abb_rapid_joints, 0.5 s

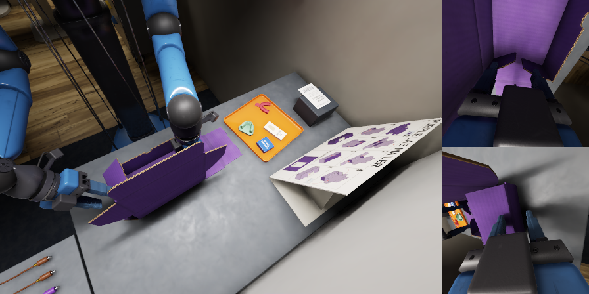R joints 10 3 95 32 -86 -6, 506 -169 96, 27 49 -83, 2 -86 -50, 46. L joints -16 14 86 0 -99 -74, 503 96 87, 1 0 -100, -100 -1 -1, 74. Torso joints 829. Base. Camera 764 -6 678, -36 30 -88, 52 85 8
T_ROB_R: MoveAbsJ [9.6,2.5,95.1,31.9,-85.7,-5.5], vmax, fine, tool0;
T_ROB_R: g_MoveTo 45.7;
T_ROB_L: MoveAbsJ [-15.8,13.5,86.3,-0.2,-99.4,-73.8], vmax, fine, tool0;
T_ROB_L: g_MoveTo 73.9;
Set_torso [828.9];
Set_base [0.0,0.0,0.0];

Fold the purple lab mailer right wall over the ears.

T_ROB_R: MoveAbsJ [-11.3,-1.2,99.9,2.6,-74.5,11.2], vmax, fine, tool0;
T_ROB_R: g_MoveTo 44.8;
T_ROB_L: MoveAbsJ [-15.6,13.8,84.4,0.1,-98.7,-74.1], vmax, fine, tool0;
T_ROB_L: g_MoveTo 74.3;
Set_torso [828.1];
Set_base [0.1,0.2,0.0];
